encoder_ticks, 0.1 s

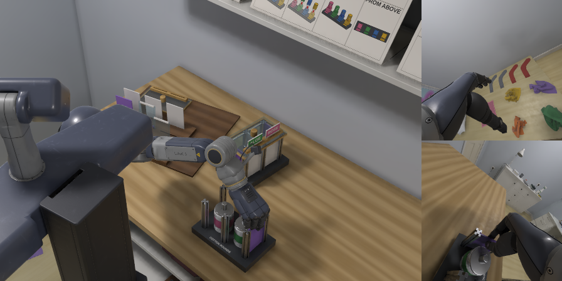R joints 82 53 76 104 -69 -71 23, -274 -431 126, -8 0 -100, -95 30 8, 0, tips 15 37 125, 17 51 126, 6 45 63, -10 43 56, -21 40 53. L joints -58 79 38 76 -59 -98 0, 544 -42 337, 0 0 -100, -100 0 0, 96, tips 15 12 123, 21 -106 124, 4 -106 125, -13 -107 122, -28 -104 102. Torso joints 578. Base. Camera -668 465 1292, 39 -64 -66, -85 -53 1
2979,2648,2913,3232,1259,1245,2306,0,15,37,125,17,51,126,6,45,63,-10,43,56,-21,40,53,1389,2948,2484,2918,1376,934,2045,96,15,12,123,21,-106,124,4,-106,125,-13,-107,122,-28,-104,102,578,0,0,2048

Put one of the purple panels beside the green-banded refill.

2981,2654,2907,3234,1254,1240,2302,0,15,34,125,16,56,126,6,45,63,-10,43,55,-20,40,53,1389,2949,2484,2918,1376,934,2045,96,15,12,123,21,-106,124,4,-106,125,-13,-107,122,-28,-104,102,578,0,0,2048
